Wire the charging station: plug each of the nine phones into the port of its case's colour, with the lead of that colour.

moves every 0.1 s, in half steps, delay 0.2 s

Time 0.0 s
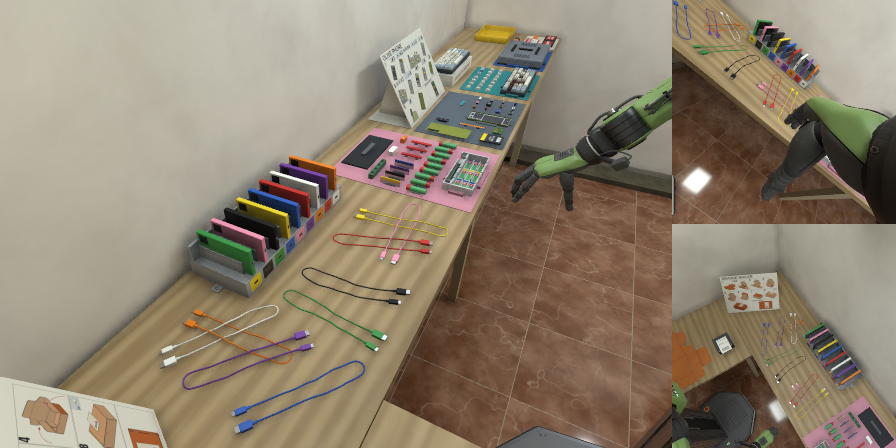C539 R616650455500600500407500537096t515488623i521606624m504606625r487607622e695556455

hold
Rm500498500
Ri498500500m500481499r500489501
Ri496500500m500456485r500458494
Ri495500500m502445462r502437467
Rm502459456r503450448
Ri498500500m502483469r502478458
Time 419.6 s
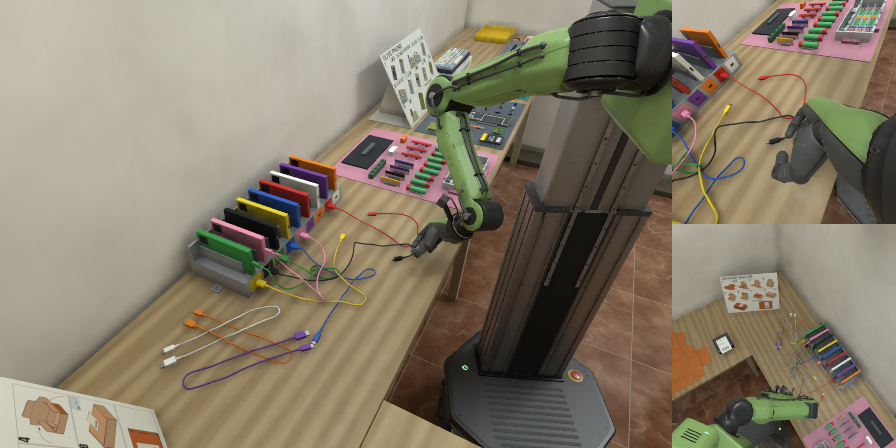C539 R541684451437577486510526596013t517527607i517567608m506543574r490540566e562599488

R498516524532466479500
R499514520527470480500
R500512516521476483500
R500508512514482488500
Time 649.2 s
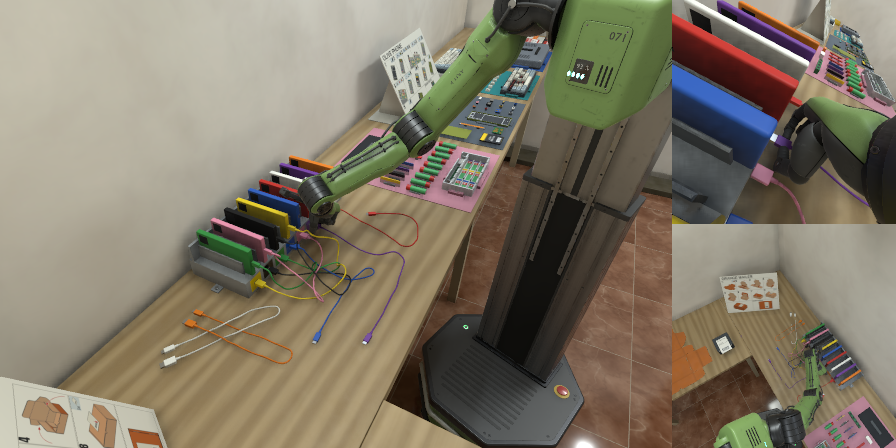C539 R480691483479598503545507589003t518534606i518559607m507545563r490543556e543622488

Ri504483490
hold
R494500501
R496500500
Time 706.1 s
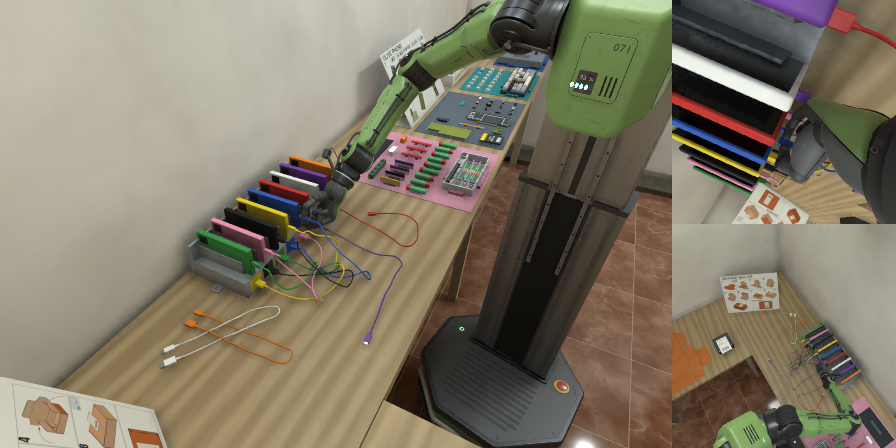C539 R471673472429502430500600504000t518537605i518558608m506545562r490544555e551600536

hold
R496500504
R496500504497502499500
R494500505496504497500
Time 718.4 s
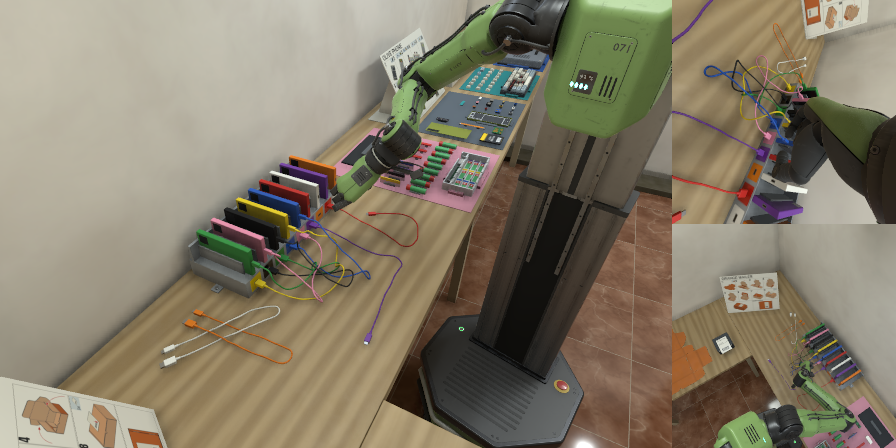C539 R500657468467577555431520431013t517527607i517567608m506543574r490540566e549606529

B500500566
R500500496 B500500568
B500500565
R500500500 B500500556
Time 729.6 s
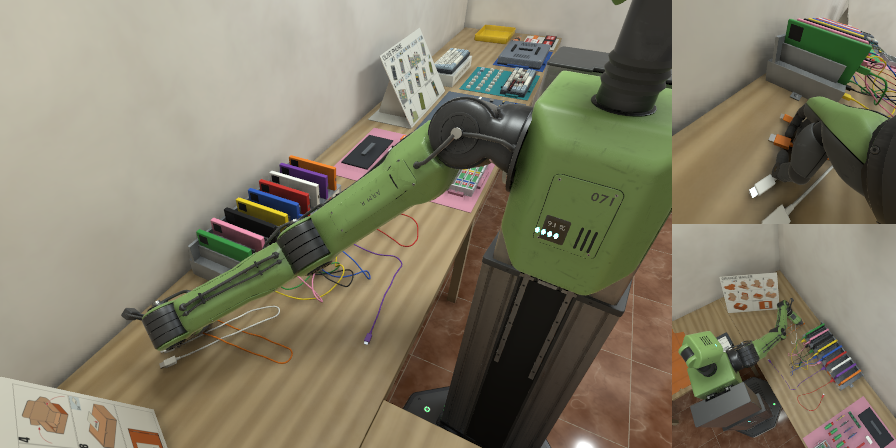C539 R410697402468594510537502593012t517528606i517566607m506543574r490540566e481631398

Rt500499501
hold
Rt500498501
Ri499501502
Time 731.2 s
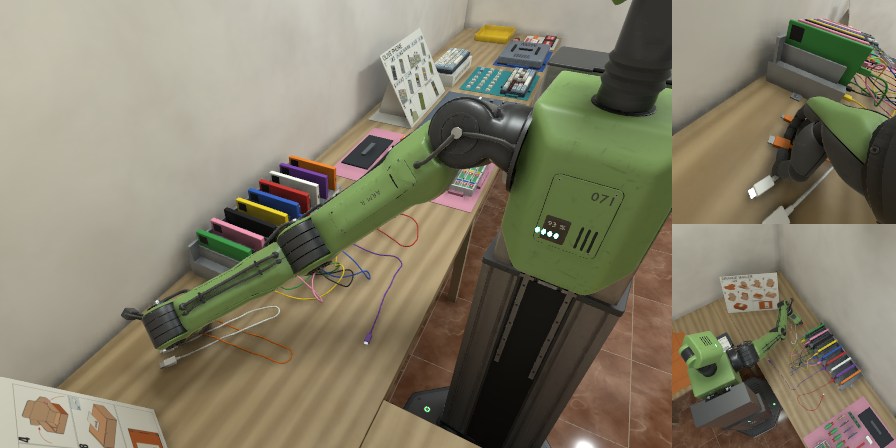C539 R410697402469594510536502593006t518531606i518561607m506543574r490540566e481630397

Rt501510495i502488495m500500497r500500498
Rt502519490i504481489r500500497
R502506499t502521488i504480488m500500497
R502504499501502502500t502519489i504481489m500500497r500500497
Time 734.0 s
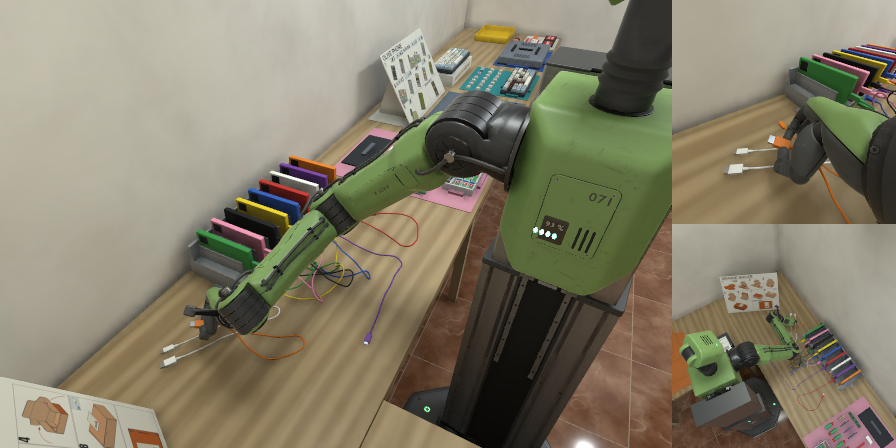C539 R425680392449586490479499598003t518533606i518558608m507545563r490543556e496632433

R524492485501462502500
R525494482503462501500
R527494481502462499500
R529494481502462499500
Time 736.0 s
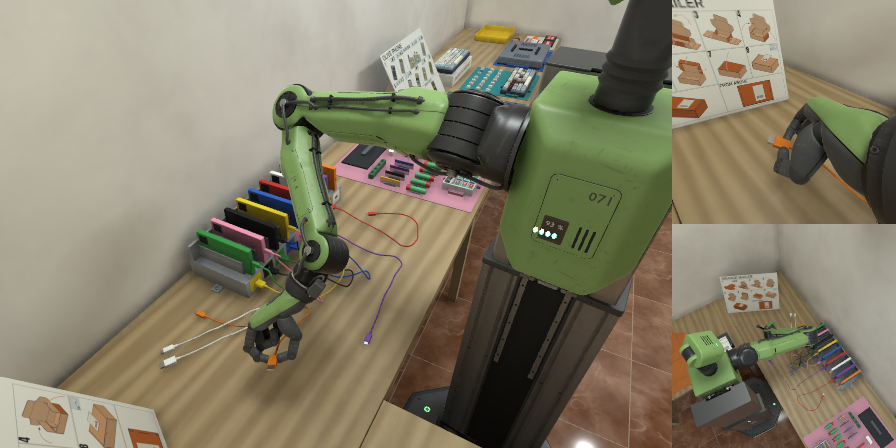C539 R471666357513583446401515501004t518533606i518559608m507545562r490544555e476584444

R552442429472474489500t501509495i502490494
R540434430469478492500
R525426431468480495500t501511495i502488493
R515420432467482497500t501513493i503487492
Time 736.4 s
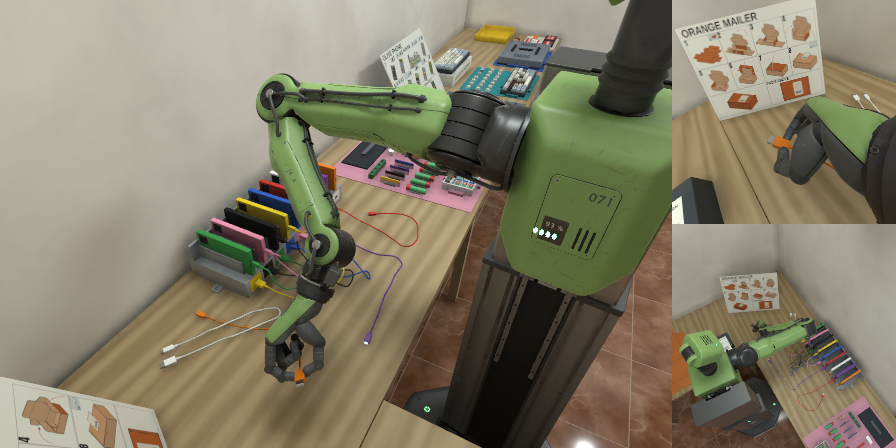C539 R482655344528573438404522482004t518533606i518558608m507545562r490544555e473581441

R508416435466482500500t501515492i503485491
R503414439467484502500t502517491i504484490
R499412445465484504500t502518490i504483489
R496422455468486512500
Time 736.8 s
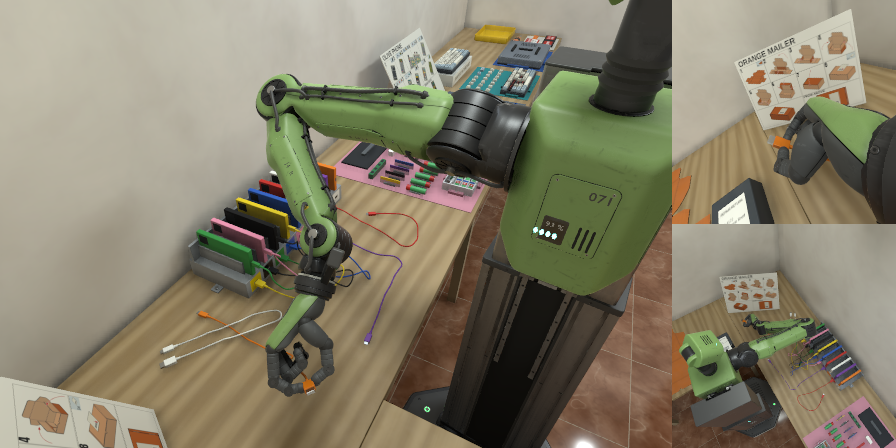C539 R485636328539555426408516463003t517533606i518558608m507545562r490544555e473581440

R495434463468488518500
R494444472471492524500
R493450475471494526500
R493450475470500522500t502517491
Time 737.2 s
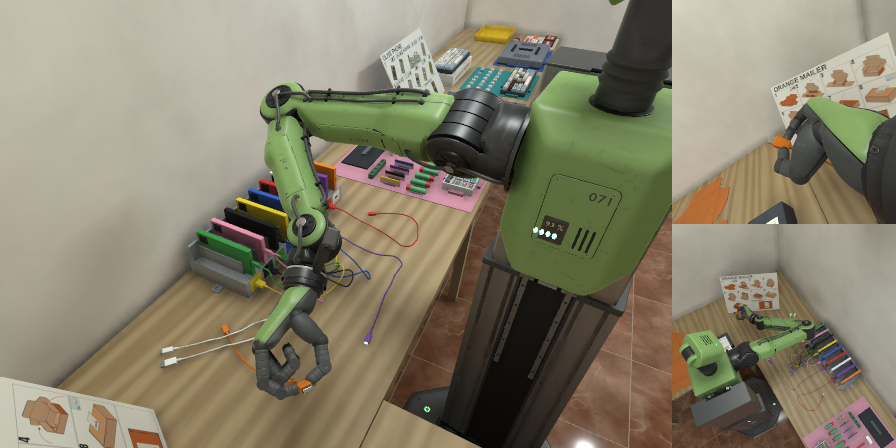C539 R484622321541544420411499454003t517533606i518558608m507545562r490544555e477591442

R492448473467504519500t502512494i503488493
R490444474464508511500t501509496i502491495
R490442474463510503500t501508496e548616463
R490444474464512494500
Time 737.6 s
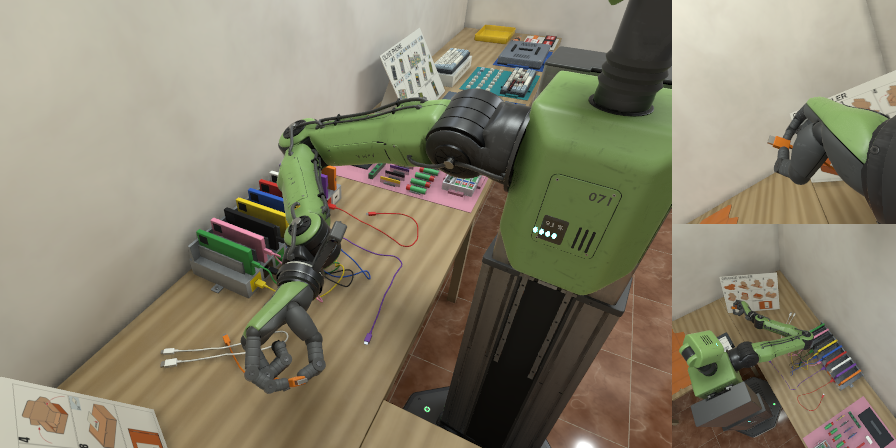C539 R482611315535531412413475457003t517533606i523558608m507545562r490544555e485613440

R489446476465510487500t502509496
R489440476465508485500t502508496
R489442476465508485500
R489438476464506484500
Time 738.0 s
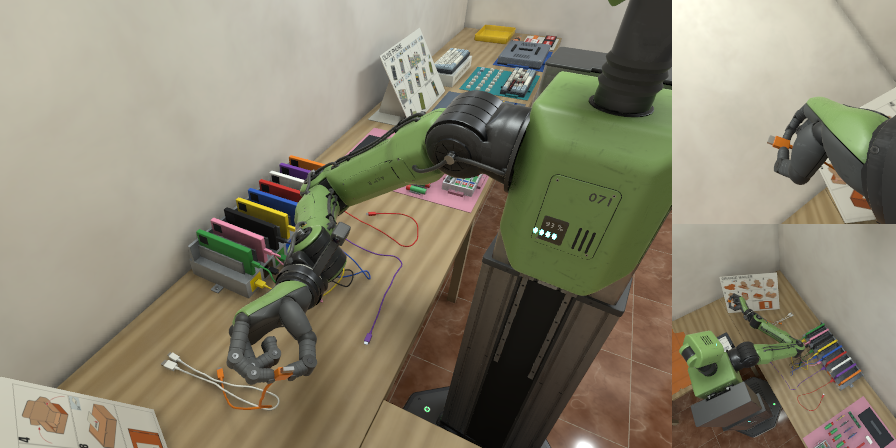C539 R479596309528503404409471472003t518533607i519558608m507545562r490544555e493632429

R487436477466506483500
R485434478468506482500
R485436478470506483500
R490442480475504484500
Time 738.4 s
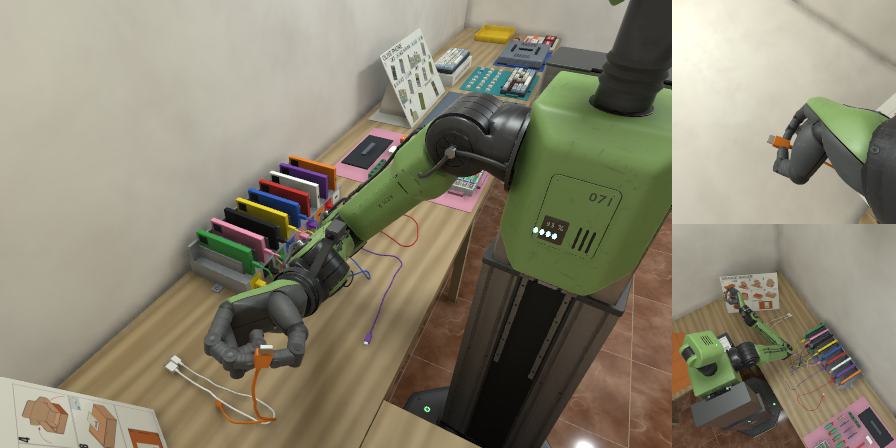C539 R476582305523477406404476483004t518533606i519558608m507545562r490544555e500644412

R494452483482502487500
R496472491490502491500
hold
hold
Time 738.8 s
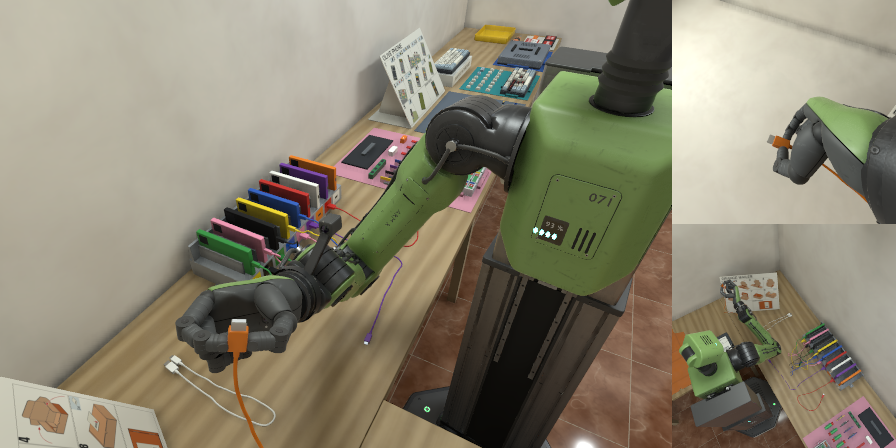C539 R475572302519463409402483487004t518533606i519558608m507545562r490544555e503648397

hold
hold
hold
hold
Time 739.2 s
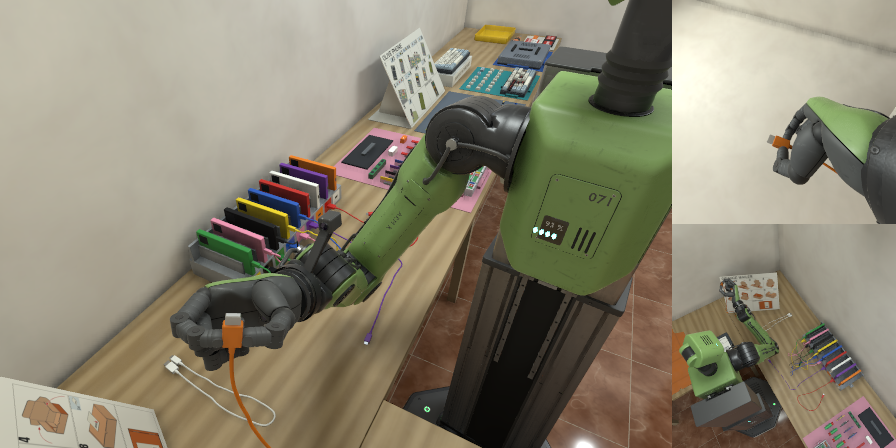C539 R474572302518462409402484488004t518533606i519558608m507545562r490544555e503648396

hold
hold
R500494500
R500482500e500482500
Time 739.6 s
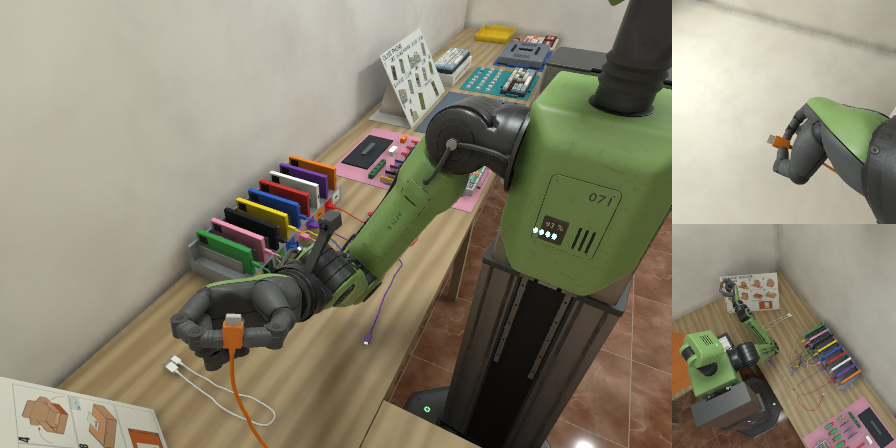C539 R474572302518462409402484488004t518533606i519558608m507545562r490544555e503648396

R502466499e500466500
R502452499e501456497
R502442499e497454493
R501444497e497452493
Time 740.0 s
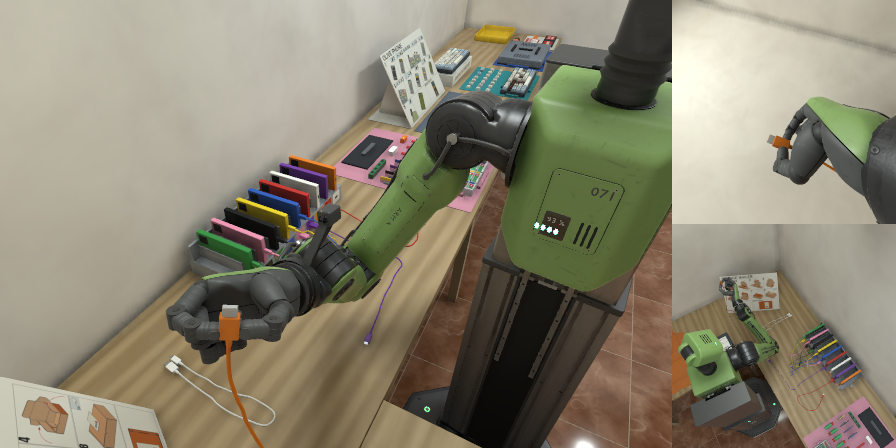C539 R474567302518462409402484488004t518533606i519558608m507545562r490544555e503643396

R499450498e499454498
R499454498e500454500
R502452499e499454498
R502452499e502454499
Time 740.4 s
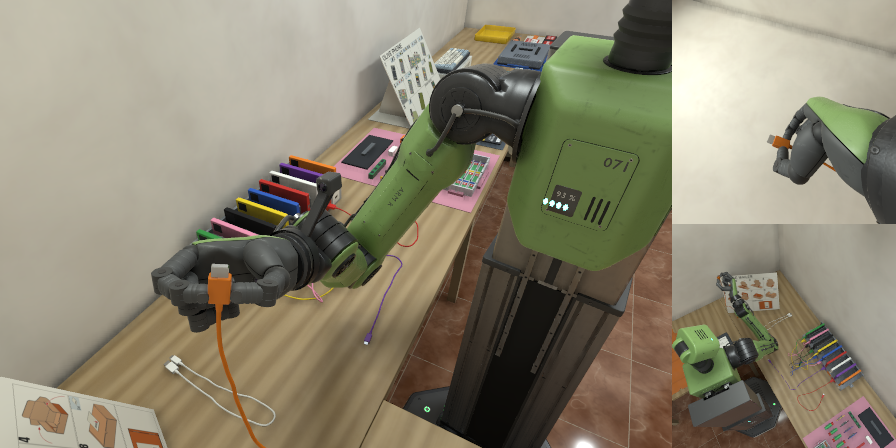C539 R474556302517461409402484488004t518533606i519558608m507545562r490544555e503632395

R501462497e504456505
R501476497e505468507
Re503488503
R500500500
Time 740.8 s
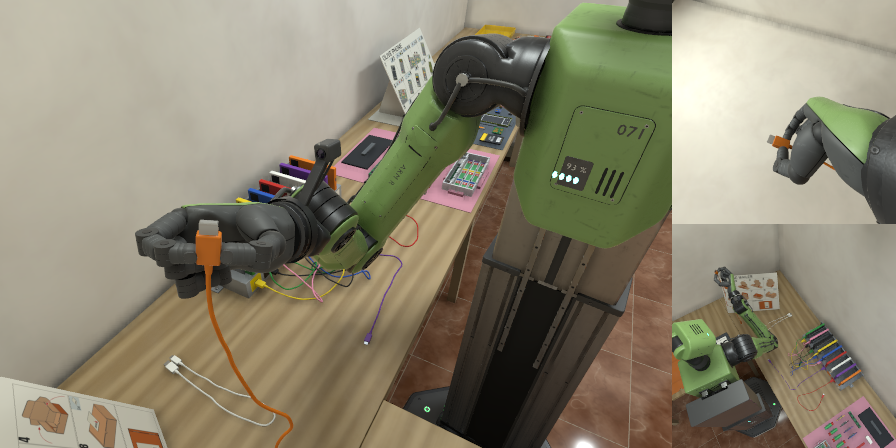C539 R474547302518462409402484488004t518533606i519558608m507545562r490544555e503623396

hold
hold
hold
hold
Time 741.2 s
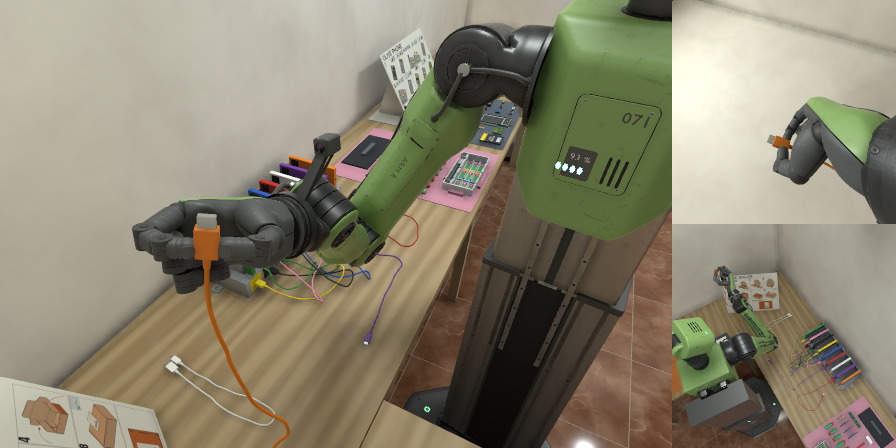C539 R474547302518462409402484488004t518533606i519558608m507545562r490544555e504623396

hold
B498500500
B493500501
B483500502
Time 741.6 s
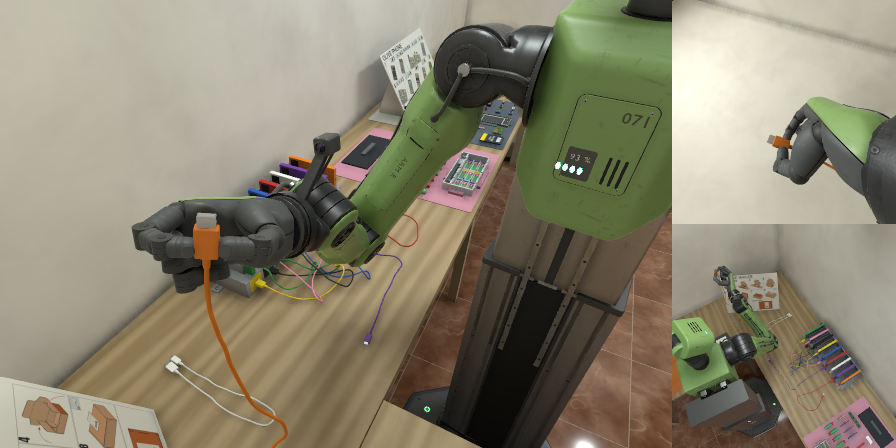C539 R474547302518462409402484488004t518533606i519558608m507545562r490544555e504623396

B473500504
B462500505
B454499507
B446499508
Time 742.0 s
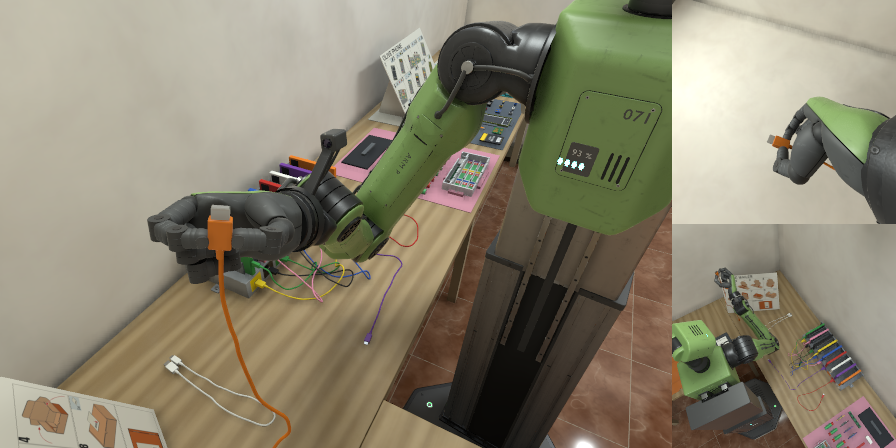C539 R479547307518462409402484488004t518533606i519558608m507545562r490544555e509623404

B440499507
B434499505
B430499505
B428499505
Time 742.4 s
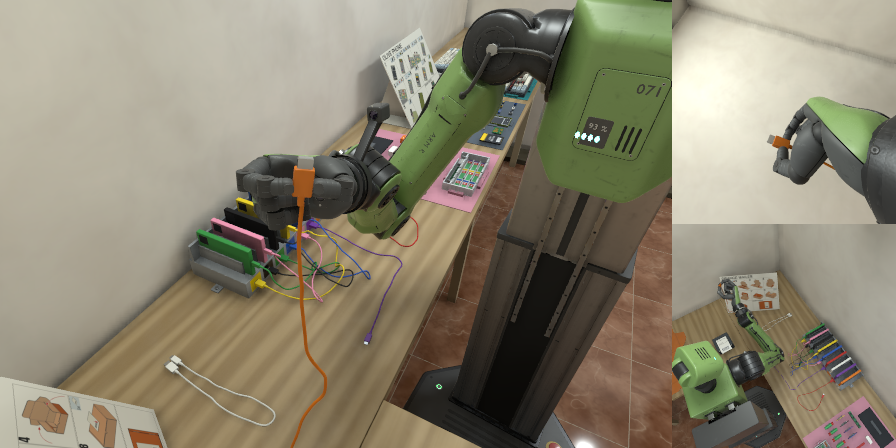C539 R496547327520462410402484485004t518533606i519558608m507545562r490544555e523623423

B428500505
B429500505
B432499506
B436499507
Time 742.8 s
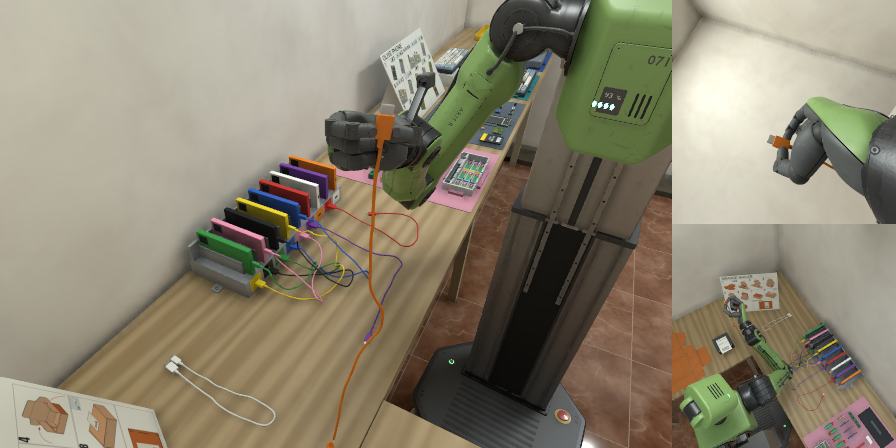C539 R512546348521462410403484484004t518533606i519558608m507545562r490544555e539623446

B441500504
B447500502
B455500504
B464500504
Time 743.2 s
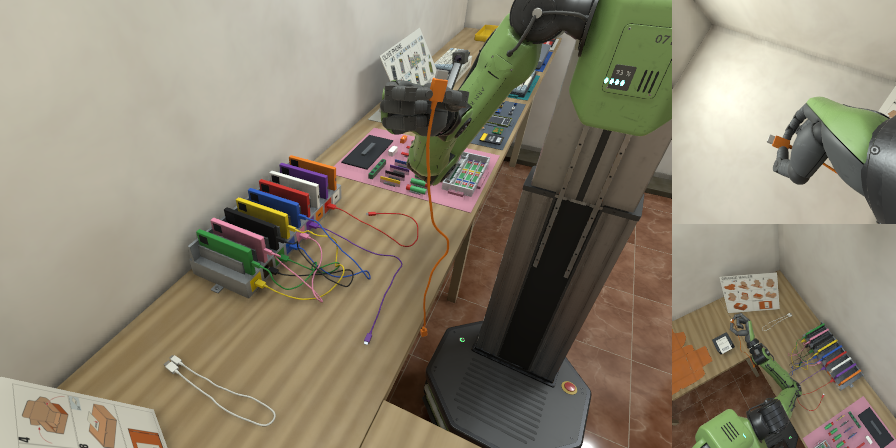C539 R527546368522462410403484483004t518533606i519558608m507545562r490544555e553623466

B475500502
B485500501
B494500498
B499500486
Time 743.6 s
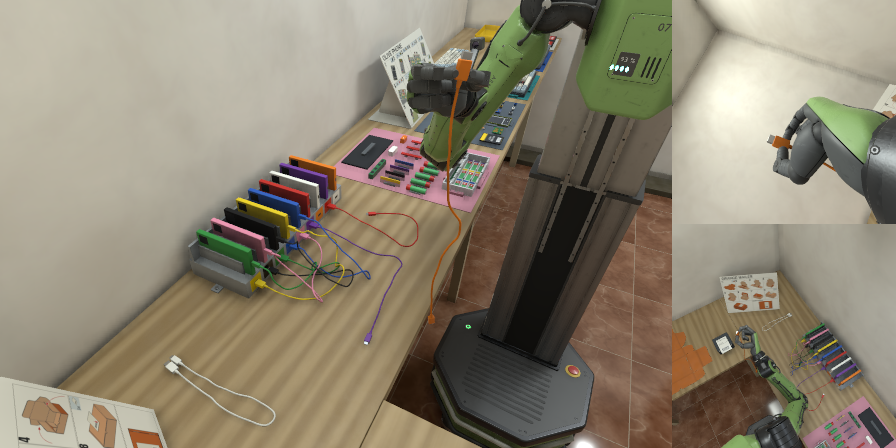C539 R536546379523462411403484482004t518533606i519558608m507545562r490544555e559623475

Rt500509496i501492496 B501500467
B501500452
R500498506 B500500449
B500500459
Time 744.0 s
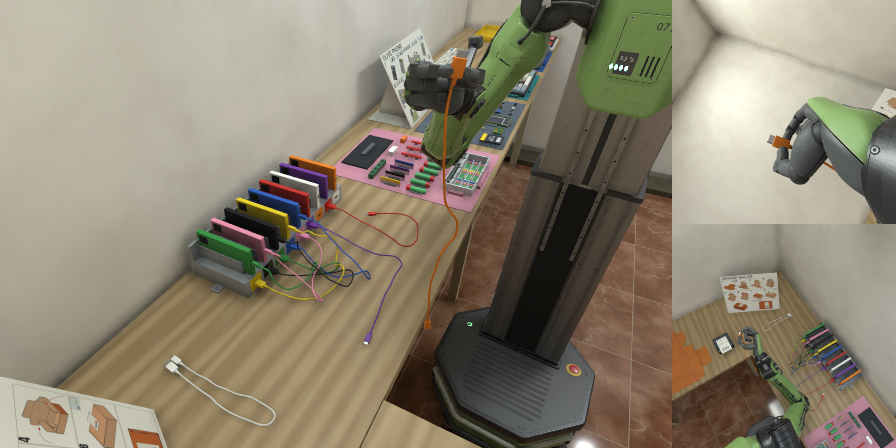C539 R529547387516462409402484489004t518533606i518559608m507545562r490544555e560623481

B500500478
hold
hold
hold
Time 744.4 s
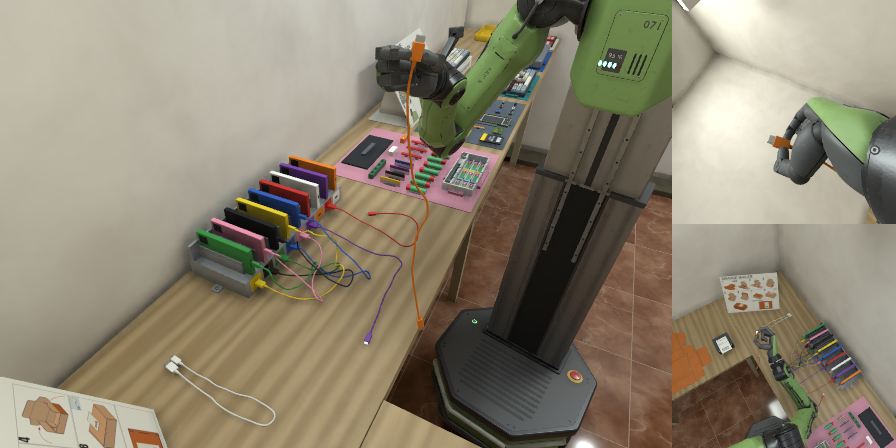C539 R523546397509462408401484497004t518533606i518559608m507545562r490544555e561623489

hold
R501500502
hold
R501500497
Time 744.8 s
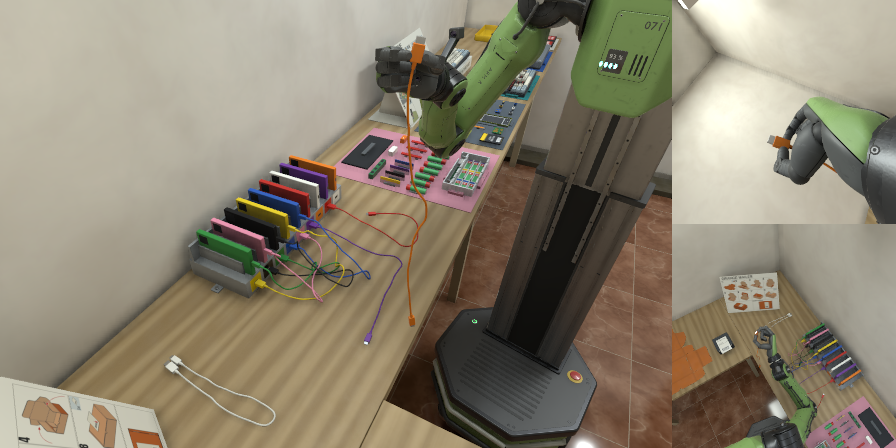C539 R524547396510462408401484496004t518533606i518559608m507545562r490544555e561623488

hold
hold
hold
hold
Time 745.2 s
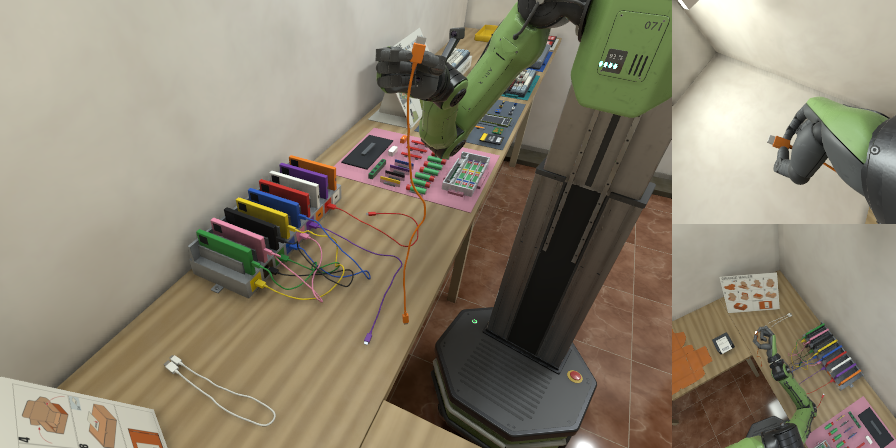C539 R524547396510462408401484496004t518533606i518559608m507545562r490544555e561623488

hold
hold
hold
hold
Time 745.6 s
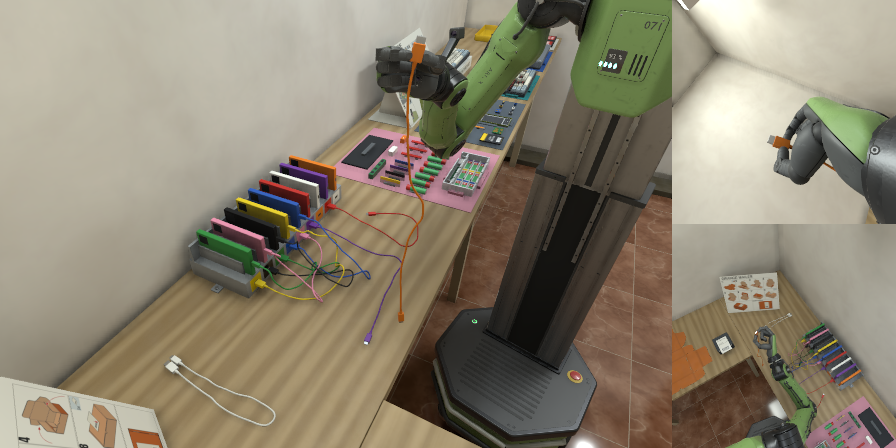C539 R524547396510462408401484496004t518533606i518559608m507545562r490544555e561623488

hold
hold
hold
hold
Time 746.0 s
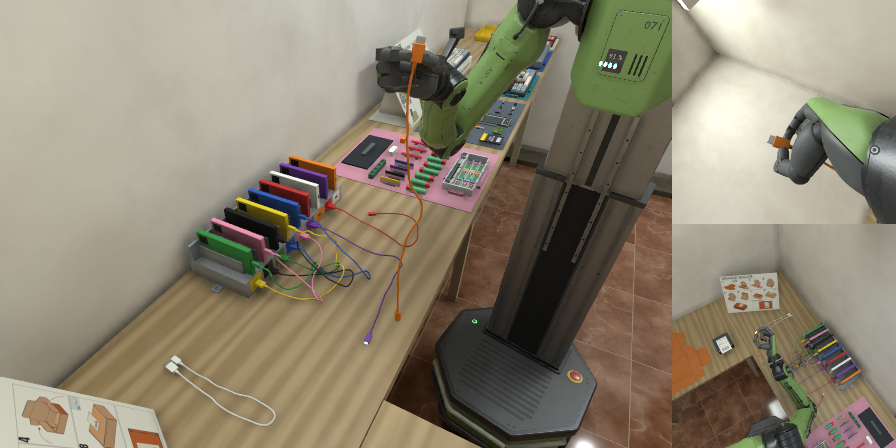C539 R524547396510462408401484497004t518533606i518559608m507545562r490544555e561623488

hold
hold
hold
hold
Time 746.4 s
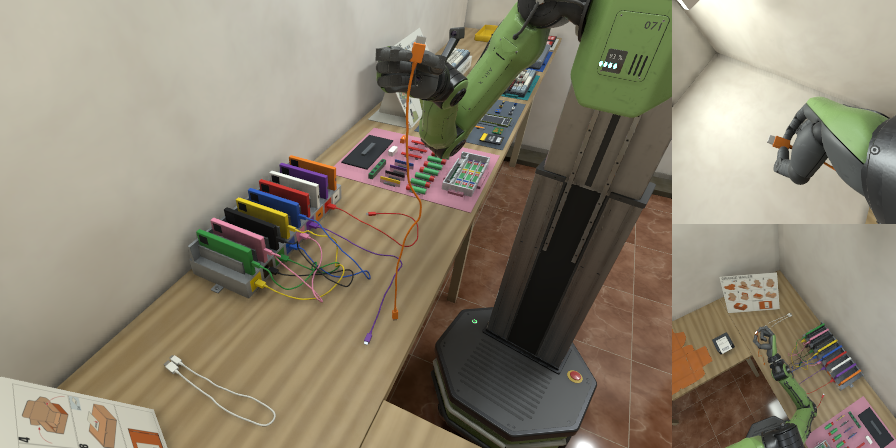C539 R524547396510462408401484497004t518533606i518559608m507545562r490544555e561623488

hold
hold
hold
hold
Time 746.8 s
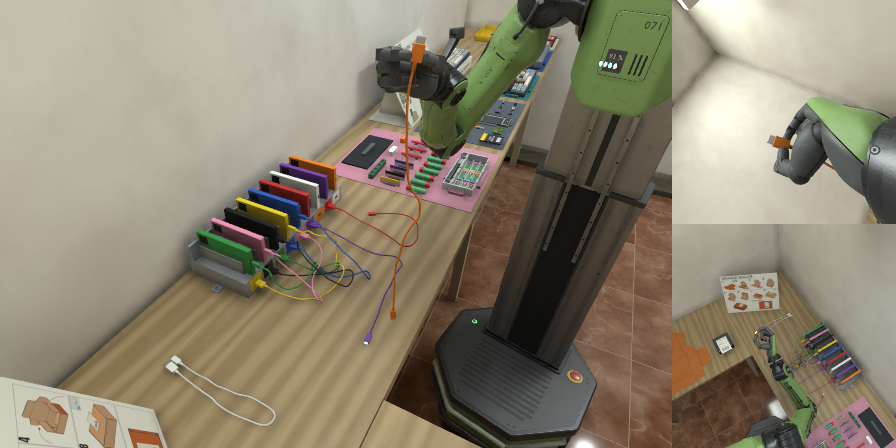C539 R524547396510462408401484497004t518533606i518559608m507545562r490544555e561623488

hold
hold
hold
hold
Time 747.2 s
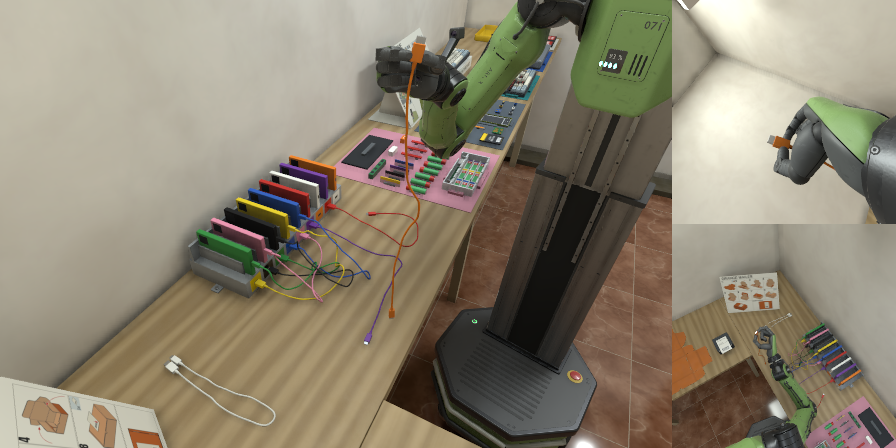C539 R524547396510462408401484497004t518533606i518559608m507545562r490544555e561623488

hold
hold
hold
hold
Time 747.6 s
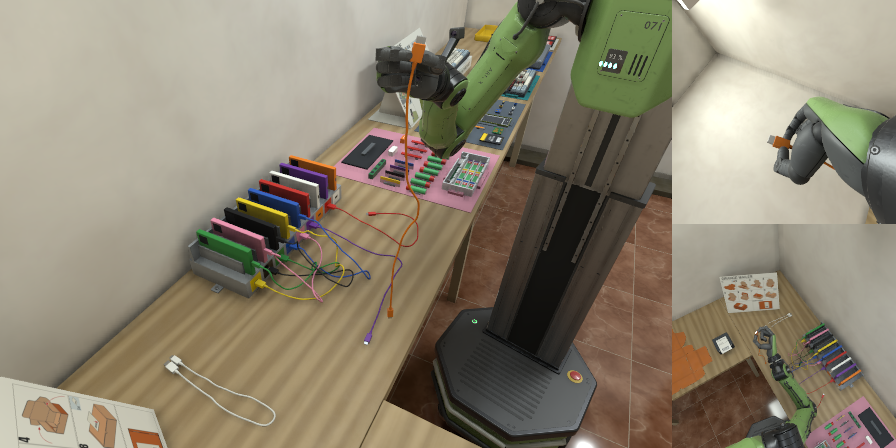C539 R524547396510462408401484496004t518533606i518559608m507545562r490544555e561623488

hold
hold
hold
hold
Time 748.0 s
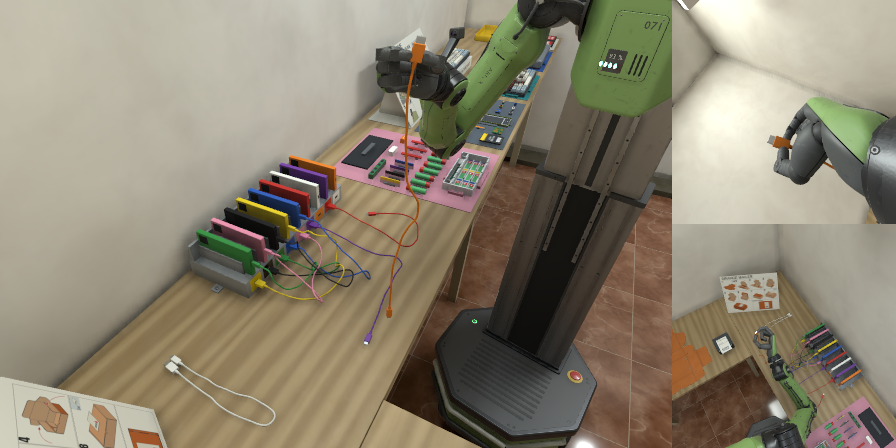C539 R524547396510462408401484497004t518533606i518559608m507545562r490544555e561623488

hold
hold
R505526506510500502500
R511554514520500504500
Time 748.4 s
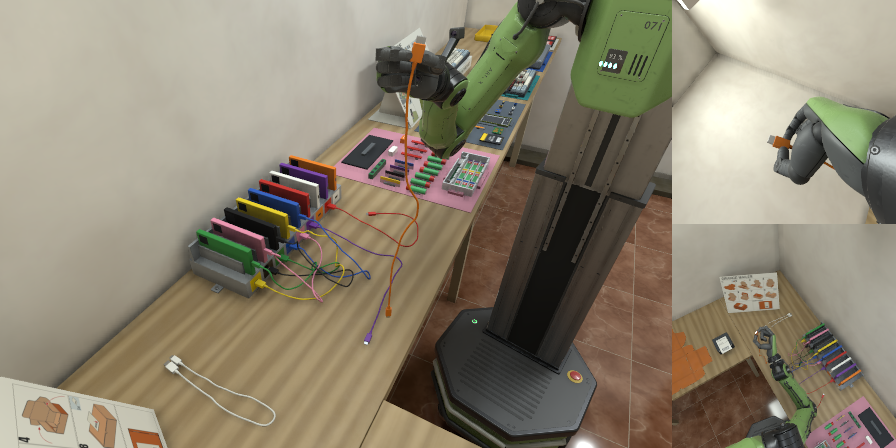C539 R524547396510462408401484497004t518533606i518559608m507545562r490544555e561623488

R518574523529498506500
R519580526534498506500
R519580526537496509500
R516572523537494511500
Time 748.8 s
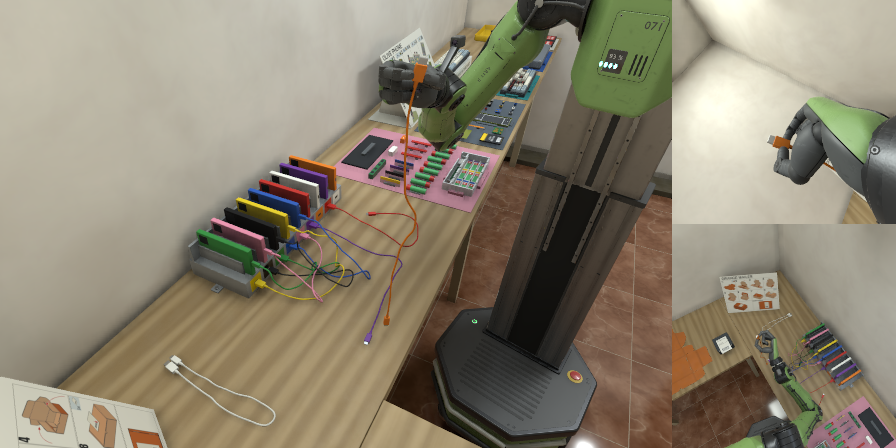C539 R526559399511477403402482493004t518533606i518559608m507545562r490544555e562620504

R513564523537494511500
R513560523535494512500
R513554523535492512500
R511552523534490510500
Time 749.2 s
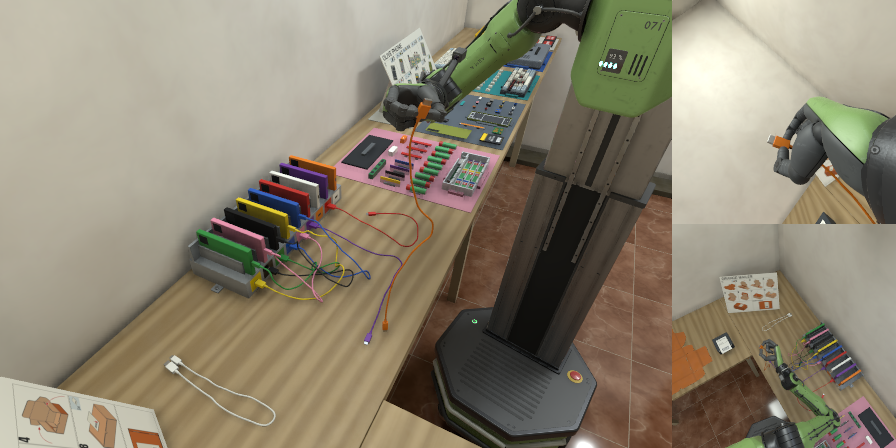C539 R530576405515506401404477483004t518533606i518559608m507545562r490544555e557609522

R512554525534490501500e457404558
R513560527534490492500
R509564529533494486500
R507564532533498486500t501509495i502490495
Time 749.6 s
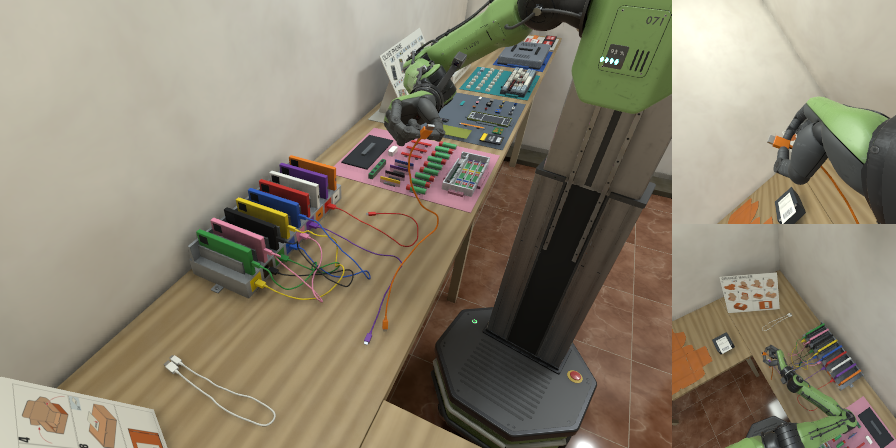C539 R532587409521527406406479473004t518533606i518559608m507545562r490544555e549590534

R506572535534504488500t501508496i502491496
R504576540532510489500t501510495i502489495
R505574542523516484500t501512494i502488493
R506568539514520478500t501514493i502486492
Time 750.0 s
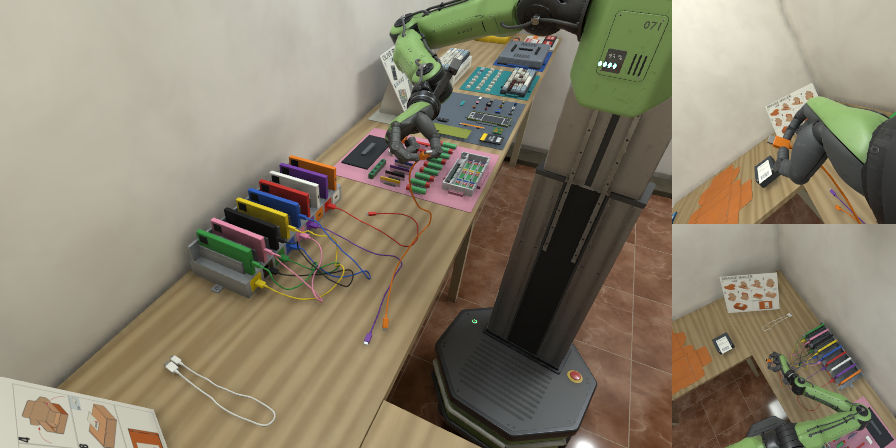C539 R534602416524546415405495470004t518533606i519559608m507545562r490544555e544576539

R509554533507520472500t501513493i502487492
R510540526500520469500t501508496i501491496
R512532521496520469500
R512532521494520470500
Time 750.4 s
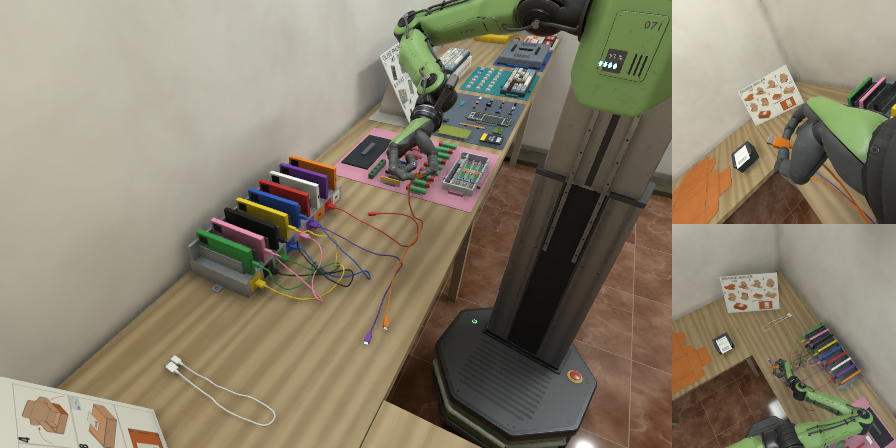C539 R535615424521550416402513483003t517533606i523558608m507545562r490544555e549578542

R511536523495522471500i500491495
R509542529499526474500
R509548533502528477500
R509552538505530478500
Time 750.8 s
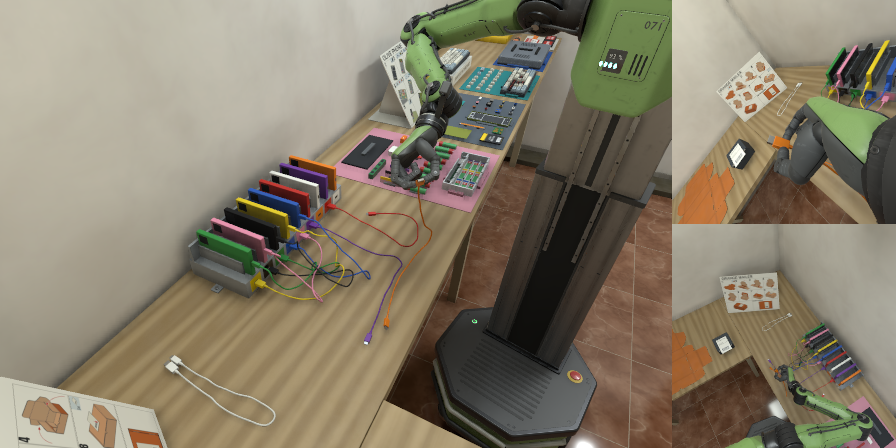C539 R537622428517542411406534498004t517533606i519559609m507545562r490544555e556584545

R507558541508532480500
R505560547512532483500
R503560547515530484500
R501560548516530483500
